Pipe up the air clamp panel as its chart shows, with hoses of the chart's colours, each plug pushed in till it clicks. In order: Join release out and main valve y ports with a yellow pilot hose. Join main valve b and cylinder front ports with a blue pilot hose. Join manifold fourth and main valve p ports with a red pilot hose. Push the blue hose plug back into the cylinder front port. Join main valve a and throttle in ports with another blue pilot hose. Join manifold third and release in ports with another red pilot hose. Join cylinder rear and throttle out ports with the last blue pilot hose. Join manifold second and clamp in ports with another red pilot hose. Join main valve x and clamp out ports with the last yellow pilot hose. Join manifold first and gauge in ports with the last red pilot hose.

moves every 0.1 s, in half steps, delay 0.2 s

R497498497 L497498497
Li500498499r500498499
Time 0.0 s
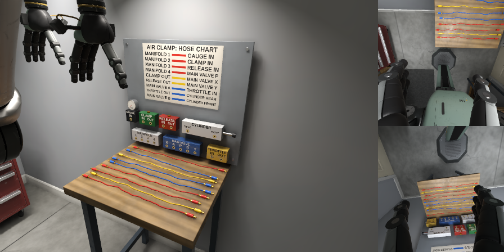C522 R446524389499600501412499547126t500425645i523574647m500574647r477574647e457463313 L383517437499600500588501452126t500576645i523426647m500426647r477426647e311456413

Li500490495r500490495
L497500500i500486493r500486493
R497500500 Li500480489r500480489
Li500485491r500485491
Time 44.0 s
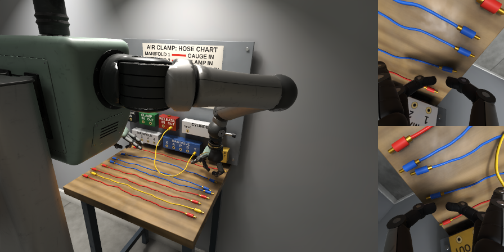C522 R533641456498599512438489578016t500482629i523601630m500516630r477602629e562531390 L419639510512598512401512503016t500518629i523397629m500484630r477398629e343533493

R498498501495574504500 L500498500491432500500
R500500500496572502500 L499500498491434500500e522508505
R500500500496572502500 L499500498491434500500
R497502499497570504500 L501502502491436500500
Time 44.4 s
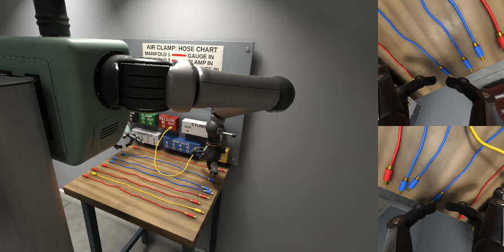C522 R533640456501600509489491599016t500482629i523601630m500516630r477602629e562532391 L419638510507599510412511454016t500518629i523397629m500484630r477398629e346535493

R498506501497566504500 L501506502494440501500
R501506502496552502500 L501506502496454500500
R501506502498534501500 L501504502496470500500
R501502502500518500500 L498502501498484501500
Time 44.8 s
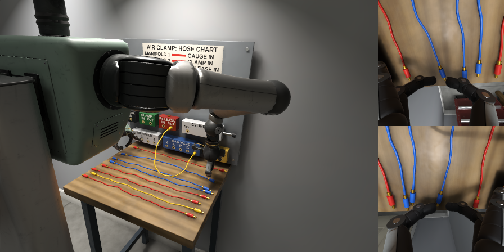C522 R533641456503600505538494592016t500482629i523601630m500516630r477602629e561535393 L419639510503600506442507419016t500518629i523397629m500484630r477398629e350537494

R499500498500506500500 L499500498500494500500
hold
hold
hold
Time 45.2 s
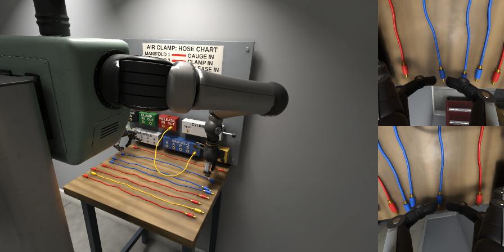C522 R534642457503600504549495587016t500482629i523601630m500516630r477602629e560536394 L419640511502600505451505413016t500518629i523397629m500484630r477398629e351539494

R498506501502504499500 L500506500502494499500
R496516502504510498500 L500514500504486498500e507504501
R495528503505516497500 L503526501505478497500
R495534504509520496500 L505532502509472496500
R495534504511518495500e494518505 L504534498509472496500
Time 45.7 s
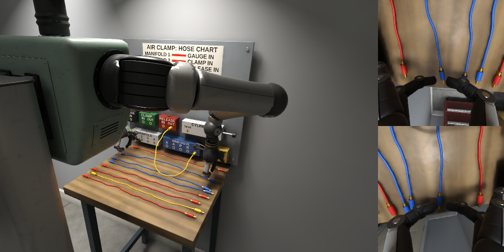C522 R533644457504600505552493585016t500482629i523601630m500516630r477602629e560538395 L419642511503600506455506411016t500518629i523397629m500484630r477398629e351539494

R496530502510514493500 L504530498512478497500
R496520500510506493500 L502524499512488497500
R496512497508502494500 L499516498512496497500
hold
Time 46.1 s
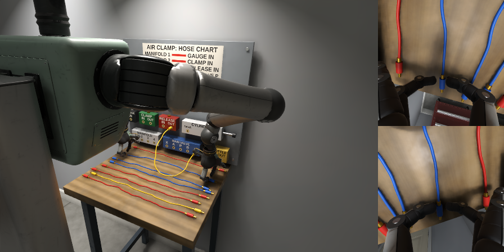C522 R533651458509599511562486577016t500482629i523601630m500516630r477602629e559541395 L421649511503599513474514405016t500518629i523397629m500484630r477398629e352544493

R499500498504500498500 L498500496504500498500
hold
hold
Rt500499501 L500500500
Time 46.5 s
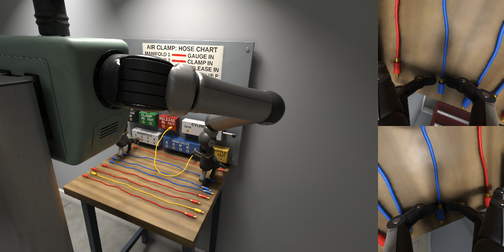C522 R533653458512598515562481576016t500483628i523601630m500516630r477602629e559543394 L421651511505598519476519405016t500518629i523397629m500484630r477398629e351546492

hold
Lt500500501
hold
R499502498t500501501m500498500 Lt500499501m500501501
Rt500504501m500495500 Lt500495500m500504500
R500504500 L499502498m500505500
Rt500504500m500495500 Lt500496500m500505500
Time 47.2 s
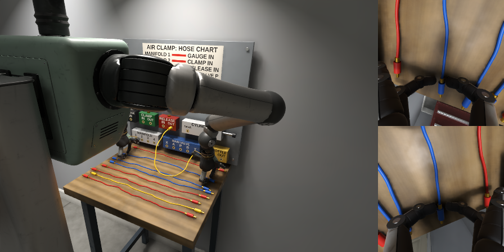C522 R533653458512598515562481576014t500483628i523601630m500515630r477602629e559543394 L421651511505598519476519405015t500517629i523397629m500485631r477398629e351546492

Rt500503500m500495500 Lt500497500m500505500
Rt500503500m500495500 Lt500497500m500505500
Rt500503501m500495500 Lt500499500m500501500
Rt500506496i500499500m500489492r500498502 Lt500494496i500502501m500512493r500501501
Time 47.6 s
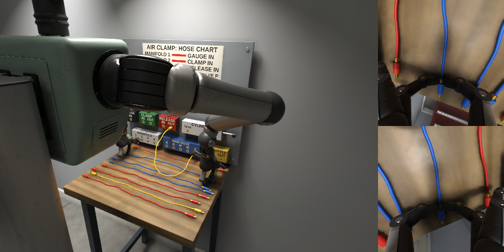C522 R533653458511598515562481576005t500487628i523601630m500509631r477602629e559543394 L421651511505598519476519405005t500513629i523397629m500490631r477398629e351546492

Rt500515490i500497502m500476481r500496503 Lt500486490i500504504m500523482r500504504
Rt500515490i500495504m500476481r500494505 Lt500480485i500506505m500530473r500507506
Rt500512493i500497502m500480486r500494505 Lt500482488i500506505m500527478r500507506
Ri500499501r500494504 Lt500482488i500506505r500506505
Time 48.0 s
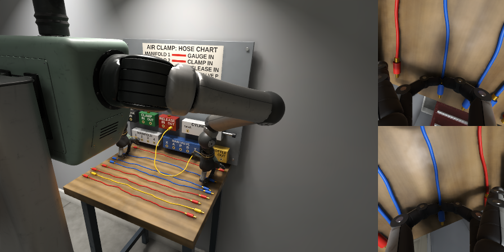C522 R533653458512598515562481576001t500489627i523596635m500507630r477599631e559543394 L421652512505598519476519405001t500511628i523400631m500493629r477400631e351546492

R500500496t500512493m500479486r500494505 L499496498t500482487i500506505m500529476r500506504
R499492494t500513492m500479485r500494504 L497484493t500481486i500507505m500530475r500505504
R498480490i500501499m500478484r500494504 L493466486i500504503m500530474
R494468483t500514491m500477483r500495503 L485450467500502500500t500480485m500531473r500505503
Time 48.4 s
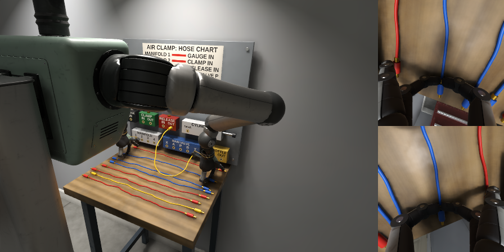C522 R533653458512598516562481576001t500489628i523593637m500507630r477593637e559543394 L421651511505598519476519405000t500510628i523407637m500492630r477408638e351546492

R487460473t500515491i500499500m500476482r500495503 L474444446501506502500i500502501m500531472r500503502
R481456460499496498500t500515490i500497502m500475481 L466456423502518504500e470474497
R477458451499492498500t500516490i500495503m500475480r500497502 L461470408500528504500t500479484i500501500m500532471r500503502
R471470443499486498500t500517489i500494504m500474479r500498501 L456482401501534506500i500503502r500502501
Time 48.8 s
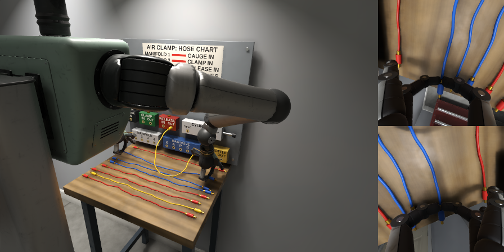C522 R531646454512598516562480576000t500489628i523592637m500507631r477586641e561540390 L417641503505598519472520406000t500510628i523411640m500492631r477412641e346542492

R467482436496482497500t500517488m500473478r500498501e509486478 L457484399501538506500i500504502
R467488429496478497500 L467476403501542506500
R467488429498476496500t500518487i500498501m500472476r500498501 L484462415502544504500r500502501
R466490428496476497500m500471475 L517442448504542498500i500503501e518470514
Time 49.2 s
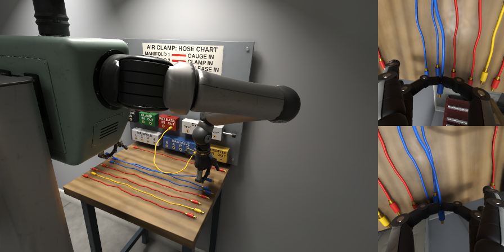C522 R525640441512598516553480583000t500490629i523587641m500507631r477584642e563537384 L408637482506598519447519417000t500510629i523415642m500492631r477414642e338540489

R465488430496478497500 L549426481506540493500i500504502r500503501e531444523
R466488432498478496500t500519486i500498501m500470474r500498501 L567420502505538491500e538428524
R468486433498476496500 L573422505505538491500i500504502r500503501e539428521
R471474443499470498500t500520485i500497501m500469472r500498501 L582428501505540491500r500504502e547442515
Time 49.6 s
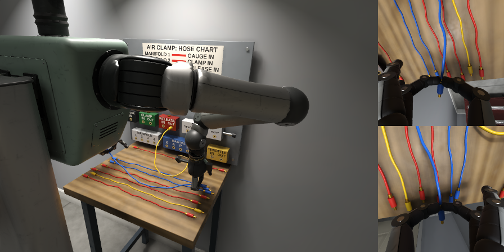C522 R517638426511598516537481591000t500490629i523585642m500507631r477582643e565537377 L413623473515597520425524438000t500510629i523419644m500492631r477417643e341533492

R479458461502466499500 L588442494505540491500
R496444491504466500500t500521484i500497502m500468470r500498501 L597460490506542493500
R508436516506466504500i500497502r500498501 L601474485505542496500
R515434531507466506500 L604486482505542497500
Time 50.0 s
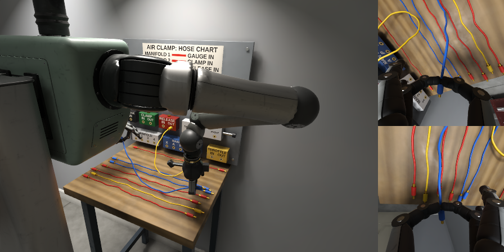C522 R512631416509598519515480597000t500490629i523582643m500507631r477580644e566535370 L432610473526595517412531464000t500510629i523422645m500492631r477421645e351521496

R519436535506468504500 L603492480505542497500e588500509
R522442538508464503500 L605494479507542497500e590496504
R526454536508462503500 L601494479507540497500e585498497
R528464536505462502500 L600494477505540497500e579508494
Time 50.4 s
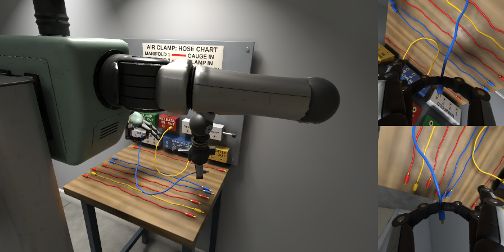C522 R516617423500597526491475596000t500490629i523579645m500508631r477579645e567527358 L456607469532594512406533496000t500510629i523422645m500492631r477421645e370520498

R532470536505462502500 L603494480505542497500
R535480537504462500500 L600508492505540496500
R537490536506462499500 L592532503505534496500
R537494536506462499500 L571556524504524498500
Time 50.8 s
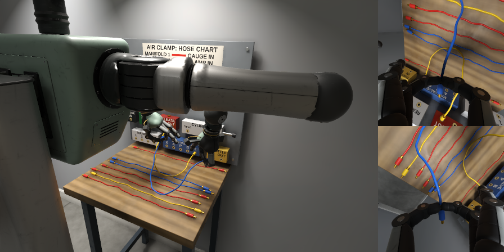C522 R523610432490595529465470588000t500490629i523579645m500508631r477579645e566524350 L478606465536593505409534526000t500510629i523422645m500492631r477421645e388520497

R539498535504462498500 L547576540502512499500
R538498533504460498500 L530586550501504497500
R539498535505460497500 L521588554
R538500533505462497500 L518576551502500499500
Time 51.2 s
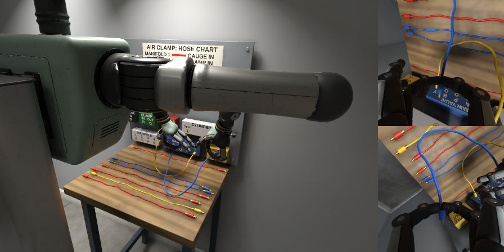C522 R531609439482594528441467574000t500490629i523579645m500508631r477579645e566523351 L494619470537593501415534539000t500510629i523422645m500492631r477421645e399528494

R539500530504462498500 L516564548
R535500528504466498500 L516546543
R530500526504470498500 L513538542e522516490
R520500519504478498500e502494532 L513528536e514504493
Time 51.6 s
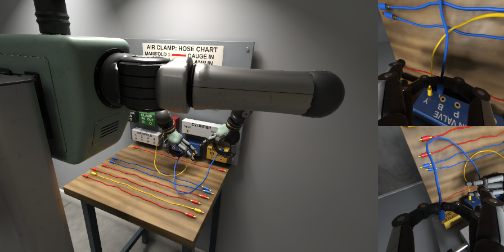C522 R540610447475594525422466553000t500490629i523579645m500508631r477579645e567523357 L498635481537593501415534540000t500510629i523422645m500492631r477421645e402538492

R513498514501486497500 L510520531e520510491
R505494506501494497500 L506508517
hold
hold
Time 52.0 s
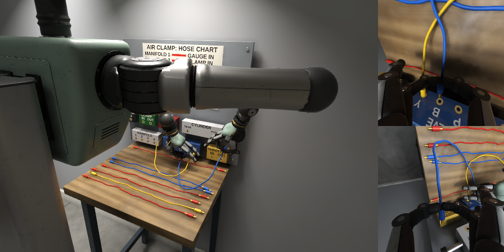C522 R545610451473594523415466540000t500490629i523579645m500508631r477579645e567522362 L502641489538593501415534540000t500510629i523422645m500492631r477421645e405541490

R496498497500500500500
hold
hold
hold
hold
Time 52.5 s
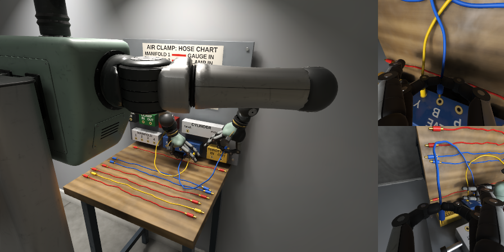C522 R545610450473594523415466540000t500490629i523579645m500508631r477579645e567522363 L502641489538593502415534540000t500510629i523422645m500492631r477421645e406541490

L495498498
R496498500
hold
hold
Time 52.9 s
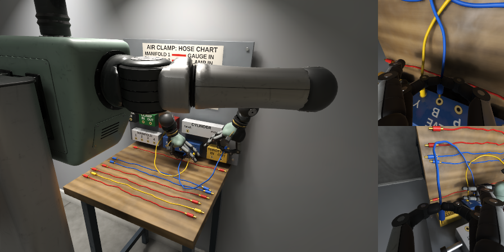C522 R545610451473594523415466540000t500490629i523579645m500508631r477579645e567522363 L502641489538593502415534540000t500510629i523422645m500492631r477421645e406541490

hold
L500496509
L502492519
L504494518
L505500511
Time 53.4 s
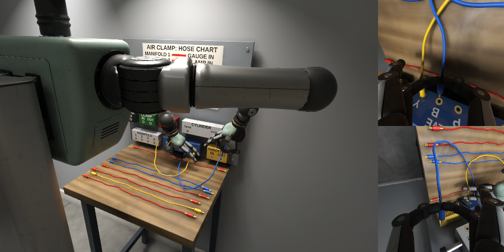C522 R545610451473594523415466540000t500490629i523579645m500508631r477579645e567522363 L502641490538593502415534540000t500510629i523422645m500492631r477421645e406541490

L505504511
L505504511
L503498512
L502492513
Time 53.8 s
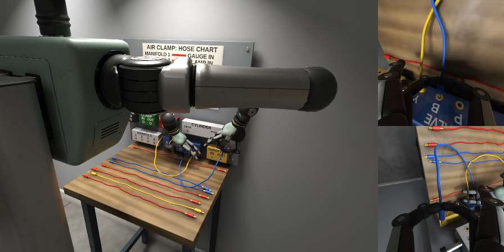C522 R545610451473594523415466540000t500490629i523579645m500508631r477579645e567522363 L503641493538593501415534540000t500510629i523422645m500492631r477421645e407541489

L501488517
L500484520
L502482523
L506482526
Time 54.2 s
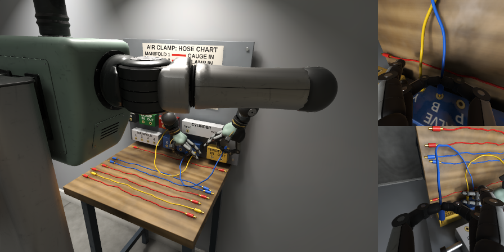C522 R545610450473594523415466540000t500490629i523579645m500508631r477579645e567522363 L504641495537593501415534540000t500510629i523422645m500492631r477421645e408542489

L509482533
R497498499 L512482539t500478483m500533469r500501500
L512480541
L512478539
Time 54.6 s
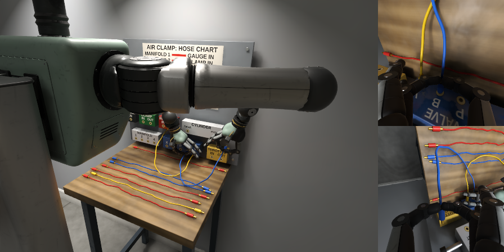C522 R545610450473594523415466540000t500490629i523579645m500508631r477579645e567522363 L504640496537593500415534540000t500510629i523422645m500493632r477421645e409541488

L512476541
L510476540
L507484528t500477481m500533467
L501490515
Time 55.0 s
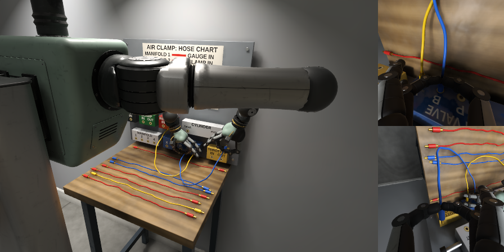C522 R544610450473594523415466540000t500490629i523579645m500508631r477579645e567522363 L504639496536593498415534540000t500511630i523422645m500493633r477423645e410541488

L497494504
L494496496
L494496496
L494496496
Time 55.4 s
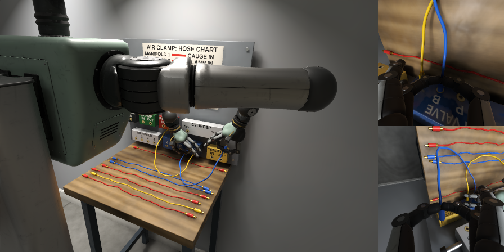C522 R545610451473594523415466540000t500490629i523579645m500508631r477579645e567522363 L504639497537593500415534540000t500510630i523422645m500493633r477423645e409541489

hold
hold
L495496498t500477481m500534467
Lt500483486i500494497m500526476r500493497
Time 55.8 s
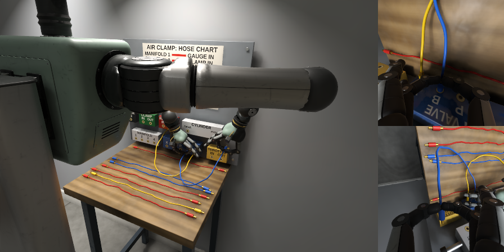C522 R545610451473594523415466540000t500490629i523579645m500508631r477579645e567522363 L504639497538593501415534540000t500510630i523422645m500493633r477423645e408541489

L495496498t500497495i500483490m500508490r500486492
Lt500506499i500482489m500493497r500480487
Lt500508499i500487491m500491498r500484489
Lt500509500i500489491m500490499
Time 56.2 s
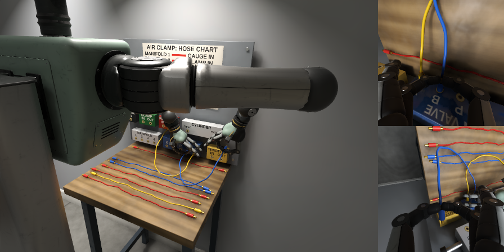C522 R545610451473594523415466540000t500490629i523579645m500508631r477579645e567522362 L504639497538593501415534540001t500511629i523412640m500492632r477413641e408541489

Lt500505500m500495500r500494496
L497496499t500501500m500499500r500496497
L492486497
L484472490
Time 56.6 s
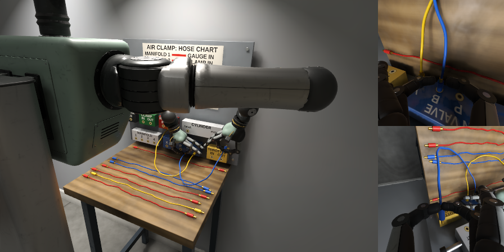C522 R545610451473594523415466540000t500490629i523579645m500508631r477579645e567522363 L504639496538593502415534540017t500518629i523399630m500483630r477399630e407541489

L477458471r500498498e480472514
L472450451
L471448434
L470444421
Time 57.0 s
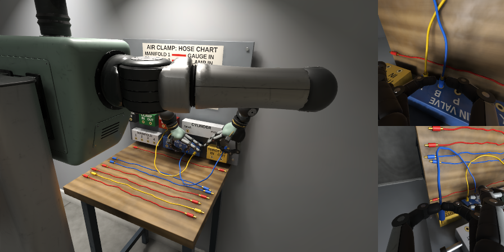C522 R545610451473594523415466540000t500490629i523579645m500508631r477579645e567522363 L501632492538593502415534540016t500518629i523398629m500484630r477400631e404537492

L470440421
L468434427e486462509
R493498503 L459432433
R486498509 L448434441499500503500
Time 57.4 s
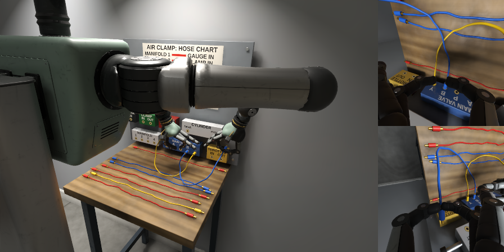C522 R545610450473594523415466540000t500490629i523579645m500508631r477579645e567522363 L495620477538592502415534540016t500518629i523398629m500484630r477400631e398532494

R480496514 L427454463498500505500
R473496517 L409474485499500507500
R466498522 L398490504501500511500
R462498527500498500500 L399502515499502512500e436484510
